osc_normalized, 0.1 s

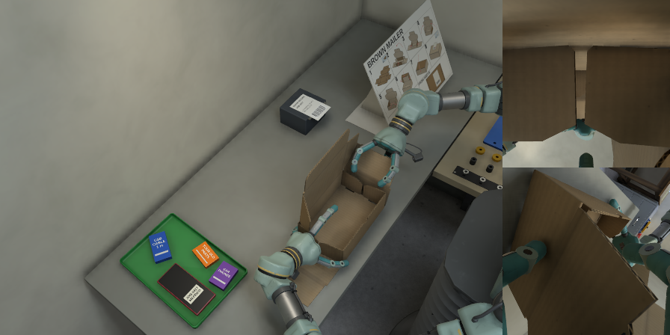R 485 -110 113, 6 84 -53, 6 53 85, 83, tips 0 -53 148, 42 24 146, -42 24 147. L 510 85 57, -10 -92 -38, 88 10 -47, 142, tips 0 93 140, 84 -50 137, -71 -41 146. Base. Camera 189 717 1208, 42 -47 -77, -80 -59 -8

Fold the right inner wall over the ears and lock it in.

[0.010, -0.016, 0.014, 0.100, 0.012, -0.006, -0.32, 0.000, -0.020, -0.003, 0.012, 0.004, -0.001, -0.009, 0.004, -0.001, 0.000, 0.000, 0.000, 0.000, 0.000, 0.000, -1.00, 0.000, 0.000, 0.000, 0.000, 0.000, 0.000, 0.000, 0.000, 0.000, 0.000, 0.000, 0.000]
